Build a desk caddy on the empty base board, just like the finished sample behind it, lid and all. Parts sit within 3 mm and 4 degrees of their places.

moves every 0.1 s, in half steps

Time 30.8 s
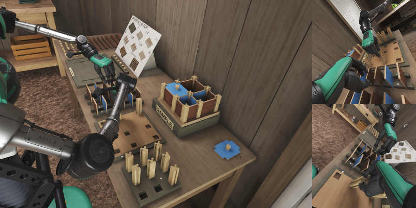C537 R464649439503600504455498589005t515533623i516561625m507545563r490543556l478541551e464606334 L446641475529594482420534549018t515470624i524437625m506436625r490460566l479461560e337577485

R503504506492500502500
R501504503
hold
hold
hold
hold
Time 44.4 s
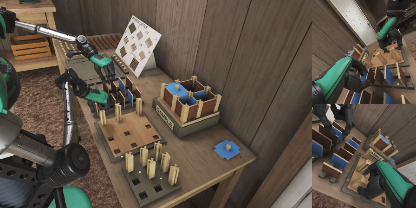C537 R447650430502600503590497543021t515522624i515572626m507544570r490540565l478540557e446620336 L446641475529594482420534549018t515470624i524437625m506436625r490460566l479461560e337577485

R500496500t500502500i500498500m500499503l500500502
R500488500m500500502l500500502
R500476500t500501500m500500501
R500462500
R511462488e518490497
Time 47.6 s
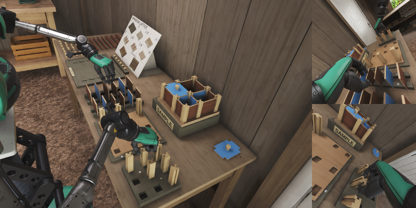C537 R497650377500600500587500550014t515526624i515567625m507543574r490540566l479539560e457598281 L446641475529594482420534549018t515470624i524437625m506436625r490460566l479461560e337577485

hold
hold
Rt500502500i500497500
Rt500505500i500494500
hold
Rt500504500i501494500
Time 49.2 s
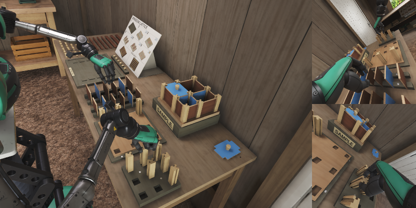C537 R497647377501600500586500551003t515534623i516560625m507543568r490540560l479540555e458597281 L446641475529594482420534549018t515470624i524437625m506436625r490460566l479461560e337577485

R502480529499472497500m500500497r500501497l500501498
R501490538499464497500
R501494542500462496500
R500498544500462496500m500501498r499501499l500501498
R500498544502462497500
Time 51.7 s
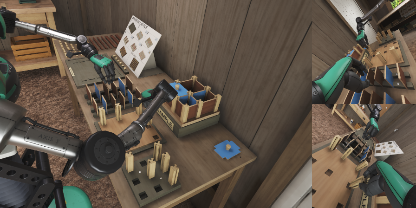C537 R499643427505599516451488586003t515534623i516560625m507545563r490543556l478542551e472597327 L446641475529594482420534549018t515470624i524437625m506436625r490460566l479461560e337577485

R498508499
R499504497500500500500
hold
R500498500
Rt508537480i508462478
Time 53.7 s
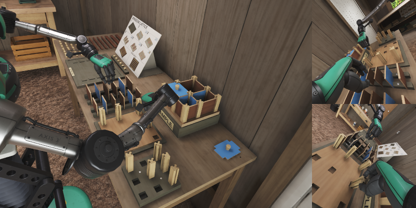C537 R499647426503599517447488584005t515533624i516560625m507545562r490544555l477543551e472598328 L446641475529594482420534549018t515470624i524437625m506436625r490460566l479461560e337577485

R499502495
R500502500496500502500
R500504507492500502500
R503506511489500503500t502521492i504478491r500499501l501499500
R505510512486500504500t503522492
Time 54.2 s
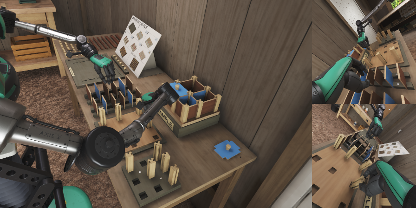C537 R499647427502599513447490584004t515533624i516560625m507545562r490544555l478542551e472597331 L446641475529594482420534549018t515470624i524437625m506436625r490460566l479461560e337577485

R506512510486500504500t503527489i505473487
R499500495505500499500t504530486i506469484
hold
R501500491505500499500
hold
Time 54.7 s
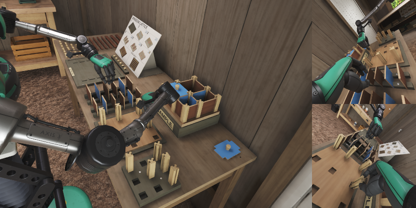C537 R499647427501599513447490584004t515534623i516560625m507545562r490543556l478542551e472597331 L446641475529594482420534549018t515470624i524437625m506436625r490460566l479461560e337577485

hold
hold
R500492500
R501486498
R503482499505504499500
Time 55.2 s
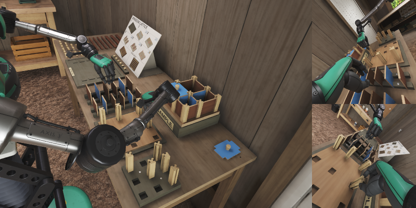C537 R499646427502599512447490584003t515534623i516560625m507545562r490543556l478542551e472596331 L446641475529594482420534549018t515470624i524437625m506436625r490460566l479461560e337577485

R501486498508506498500
R500492500506504497500
hold
hold
hold
hold
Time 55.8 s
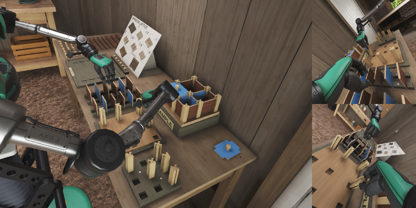C537 R500644427504599516449488585003t515534623i516560625m507545562r490543556l478542551e472597328 L446641475529594482420534549018t515470624i524437625m506436625r490460566l479461560e337577485

R498502499501504503500
R498504496502514508500
R499508495502516508500
R500508496
R501508498
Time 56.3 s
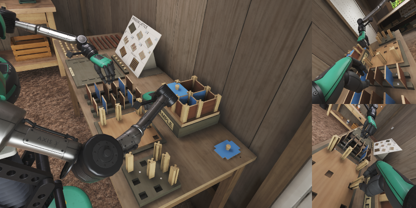C537 R500646426501599517456485589003t515534623i516560625m507545562r490543556l478542551e471599326 L446641475529594482420534549018t515470624i524437625m506436625r490460566l479461560e337577485

R500510500
R498508499
R498504499
R499502497
R499502495
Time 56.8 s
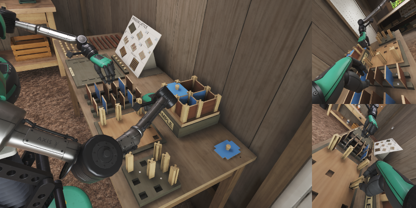C537 R499647426501599517456485589003t515534623i516560625m507545562r490543556l478542551e471599326 L446641475529594482420534549018t515470624i524437625m506436625r490460566l479461560e337577485

R499504495499500502500
R501504503494500503500
R504506509489500503500t505531486i506468484
R505508512486500504500t506534483i507465481
R502500501500500500500t507537480i508462477
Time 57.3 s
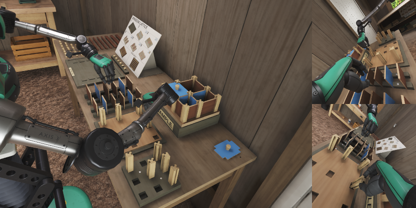C537 R499647427498599511456489589003t515534623i516560625m507545562r490543556l478542551e471598330 L446641475529594482420534549018t515470624i524437625m506436625r490460566l479461560e337577485

R500504493503500499500t505537480
Rt505537480
hold
hold
hold
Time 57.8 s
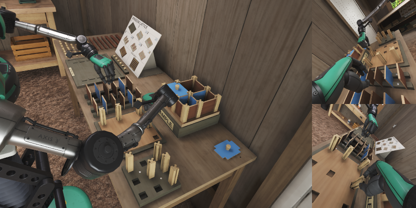C537 R499648426499599514456487589003t515535623i516560625m507545562r490543556l478542551e471598328 L446641475529594482420534549018t515470624i524437625m506436625r490460566l479461560e337577485

hold
R501498498
R501490498
R502486501503500499500
R501488505506500497500
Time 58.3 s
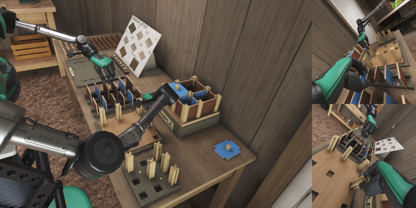C537 R500646427499599515456487589003t515535623i516560625m507545562r490543556l478542551e471598328 L446641475529594482420534549018t515470624i524437625m506436625r490460566l479461560e337577485

hold
hold
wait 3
R499500497
R499502495501498503500
R499506495501496503500
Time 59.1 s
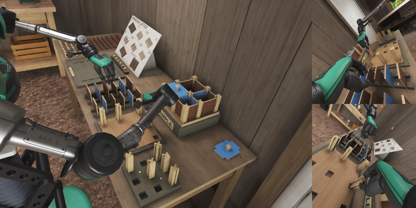C537 R500646426499599516456485588003t515535623i516560625m507545562r490543556l478542551e471599327 L446641475529594482420534549018t515470624i524437625m506436625r490460566l479461560e337577485

R499508497
R498508499
R498506499
R498504496
R499502495
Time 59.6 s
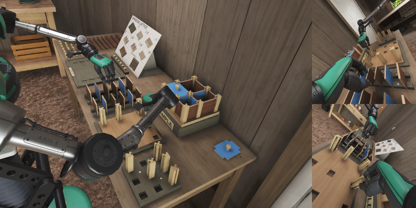C537 R499648426499599516455485588003t515535623i516560625m507545562r490543556l478542551e471599327 L446641475529594482420534549018t515470624i524437625m506436625r490460566l479461560e337577485

R500502496497500501500
R502504501494500503500
R504504509489500503500
R502506513486500504500
R504504514487500502500
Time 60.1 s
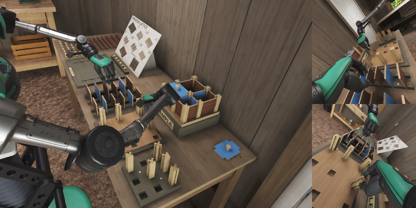C537 R500649427496600509455491589003t515535623i516560625m507545562r490543556l478542551e471597332 L446641475529594482420534549018t515470624i524437625m506436625r490460566l479461560e337577485

R503504511489500503500
R503504511489500503500
R502504508489500503500
R501502505
R501502503497500501500
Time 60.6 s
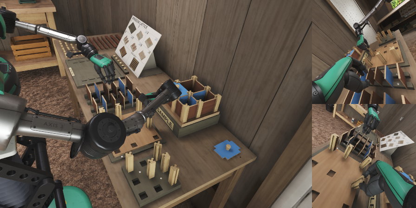C537 R500650429494600501455496589003t515535623i516560625m507545562r490543556l478542551e471594339 L446641475529594482420534549018t515470624i524437625m506436625r490460566l479461560e337577485

hold
R500500500
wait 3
Rt505536481i508463478m500500501
Rt504525489i505474487m500500502r500499502l500499501
Rt501504498i501495497m499499506r500498506l501499503
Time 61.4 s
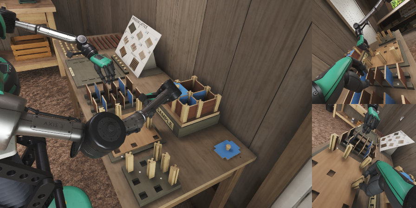C537 R500650429494600501455497589003t515534623i516560625m507545563r490543556l478541551e471594340 L446641475529594482420534549018t515470624i524437625m506436625r490460566l479461560e337577485

Rt500490501i499509500m499500507r500499506l501498507
Rt500489501i499511500m500499506r500499504
Rt500489501i499511501r500500502
Rt500495501i499505501m500500502r500500502l500500502
Rt500499500i500500501m500500502l500500502
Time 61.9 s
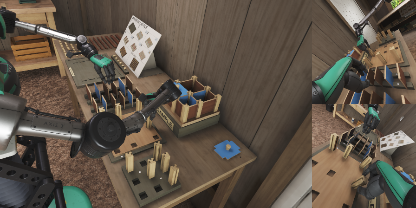C537 R500650429494600501455497589021t515522624i515573625m507543571r490541563l479539558e471594340 L446641475529594482420534549018t515470624i524437625m506436625r490460566l479461560e337577485

R500498500i500498500m500500502r500500502
R500490500m500500502
R500480500m500500502r500499501
R500466500r500499501
R502460497500504500500
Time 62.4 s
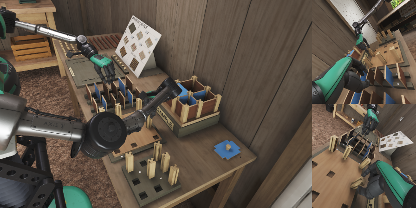C537 R500647429494600501455497589019t515523624i515571626m507543573r490540565l479539560e472593339 L446641475529594482420534549018t515470624i524437625m506436625r490460566l479461560e337577485

R502462488500516500500
R504470477501530498500
R506480466501536498500
R508488461500538500500e507504428
R507496460498536499500
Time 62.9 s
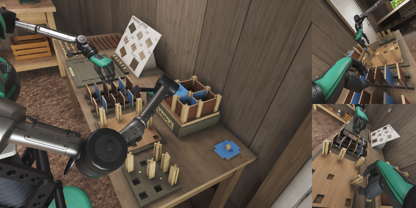C537 R502640423495600502478497598019t515523624i515571626m507543574r490540566l479539560e474595325 L446641475529594482420534549018t515470624i524437625m506436625r490460566l479461560e337577485

R508498461499536497500
R507500460501536498500
R508498461500538500500
R507500460500538500500
R508500461498536499500
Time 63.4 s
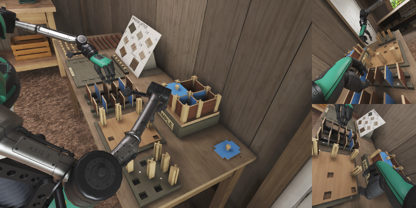C537 R504640413497600503511497599019t515523624i515571626m507543574r490540566l479539560e473595309 L446641475529594482420534549018t515470624i524437625m506436625r490460566l479461560e337577485

R508500461498536499500
R508500461498538499500
R508500461499538497500
R508500461498536499500
R508500461500536500500
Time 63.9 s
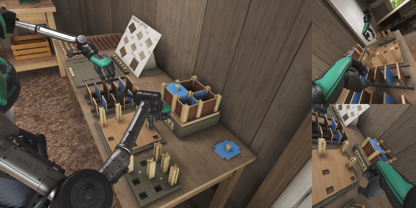C537 R506640403500600503543498590019t515523624i515571626m507543574r490540566l479539560e470595299 L446641475529594482420534549018t515470624i524437625m506436625r490460566l479461560e337577485

R508500461498538499500
R507500460498538499500
R508500461498536499500
R508502461498536499500
R508500461498536499500e495494481
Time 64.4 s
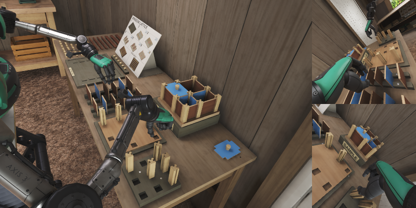C537 R508640392501600502570498571019t515523624i515571626m507543574r490540566l479539560e467595292 L446641475529594482420534549018t515470624i524437625m506436625r490460566l479461560e337577485

R507500463497536501500
R507500467497532501500
R505502475498526499500
R504506481498518499500
R502510489500510500500
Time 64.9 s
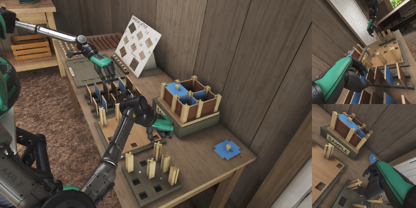C537 R510641385501600500586499551019t515523624i515571626m507543574r490540566l479539560e466595289 L446641475529594482420534549018t515470624i524437625m506436625r490460566l479461560e337577485

R500510496
R500508500
hold
hold
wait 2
R500514500499498502500
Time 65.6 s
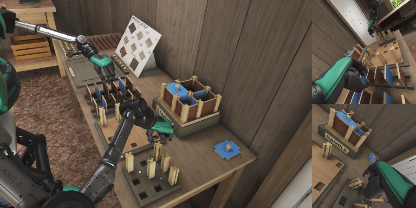C537 R510642384501600500587499549019t515523624i515571626m507543574r490540566l479539560e465595289 L446641475529594482420534549018t515470624i524437625m506436625r490460566l479461560e337577485

R500528500
R500536500
R500530500498500499500t500502500i500498500
R500522500t500503500i500495499
R500512500500500500500t501510498i501488497m500500498r500500498l500500498
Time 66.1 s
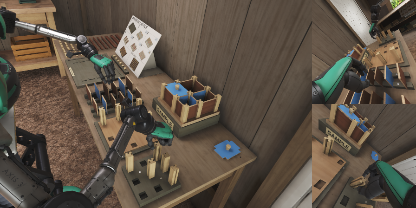C537 R510649384501600499587500550017t515524624i515569625m507543574r490540566l479539560e464597290 L446641475529594482420534549018t515470624i524437625m506436625r490460566l479461560e337577485

Rt500501500i500498500m500500501r499500500l501500500
Rt501507499i501494499m500500499r500500499l500500499
Rt500498501i500505501m500500502r500500501l500500501
Rt500502501r500500501
Rt500504499i500496499m500500501
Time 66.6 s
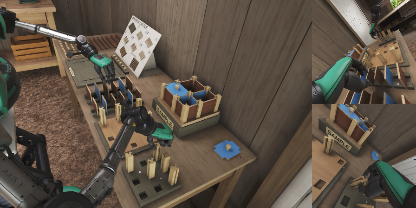C537 R510650384500600499587500550011t515529624i516566625m507543574r490540565l479539559e464598289 L446641475529594482420534549018t515470624i524437625m506436625r490460566l479461560e337577485

Rt502521493i503478493m500500497r500501498l500500498
Rt499501501i499501501m499500500r500500501l501500500
Rt500508498i500495499m499500500r500501500
Rt502524491i503480492m500500498r500500498l500500499
Rt505537481i507465481l500500497
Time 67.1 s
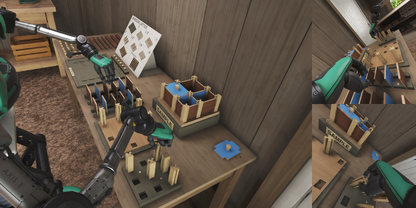C537 R510650384500600499587500550004t515534623i515563625m506543573r490541565l479539559e464598289 L446641475529594482420534549018t515470624i524437625m506436625r490460566l479461560e337577485

Rt505536481i507465480m500500497r500500497
R498496499t505536481i508464480m500500497r500500497l501501498
R498488499m500500497r500500497l501501498
R500480500i507465481m500500497r500500497l501501498
R498474503m500500497r500500497l500500498
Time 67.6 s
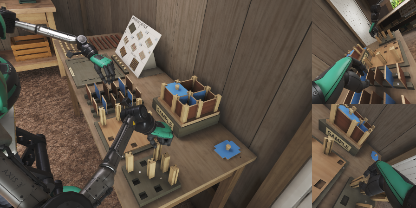C537 R510648384501600499587500550002t516536623i516562624m506543568r490540560l479540555e464597289 L446641475529594482420534549018t515470624i524437625m506436625r490460566l479461560e337577485

R488476514499500497500
R474480525m500500497r500501497l500500498
R457488540499500495500
R443494551497500494500
R433498561498500492500m500501498r499501499l500501499e501528554
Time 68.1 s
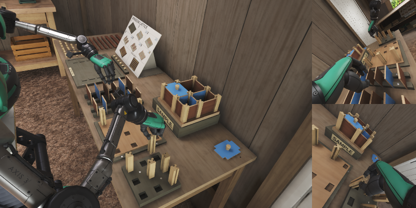C537 R502644391504600498587497550002t516536623i516562624m507543564r490541557l479540552e465600295 L446641475529594482420534549018t515470624i524437625m506436625r490460566l479461560e337577485

R428496565498500492500e501528563
R424496567498500492500e497530570
R426496568498500492500
R430498566498500492500
R433498561498500492500
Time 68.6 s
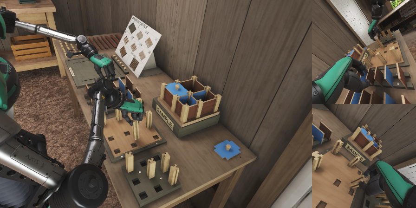C537 R484643409511599496586492550002t516536623i516562624m507544563r490542556l478541551e464608313 L446641475529594482420534549018t515470624i524437625m506436625r490460566l479461560e337577485

R443500551498500492500
R457502540499500495500
R475508520499500497500
R492510507
R500508500
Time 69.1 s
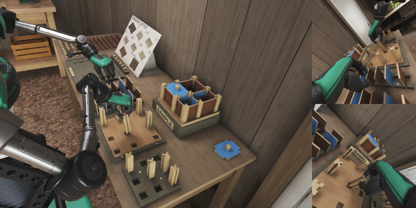C537 R474645417516599494586489550002t516536623i516562624m507544563r490542556l478541551e461611323 L446641475529594482420534549018t515470624i524437625m506436625r490460566l479461560e337577485

hold
hold
R498500499
hold
hold
hold
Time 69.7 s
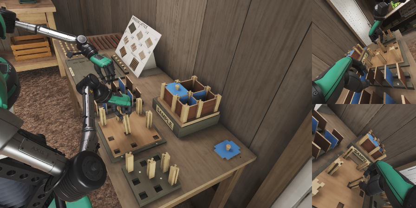C537 R474645417516599495586489550002t516536623i516562624m507544563r490542556l478541551e461612323 L446641475529594482420534549018t515470624i524437625m506436625r490460566l479461560e337577485

R498500499501500498500
R495502497502502497500
R494504499502502497500
R496506500
R497508501501500498500e504496498
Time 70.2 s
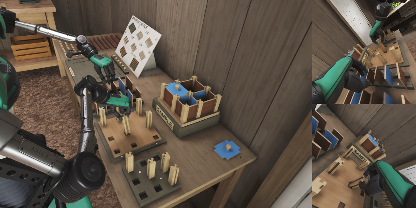C537 R473646417517598496586487549002t516536623i516562624m507544563r490542556l478541551e460612323 L446641475529594482420534549018t515470624i524437625m506436625r490460566l479461560e337577485

R498508499e504496498
R500506500
R498506499
R496504500
R495502501
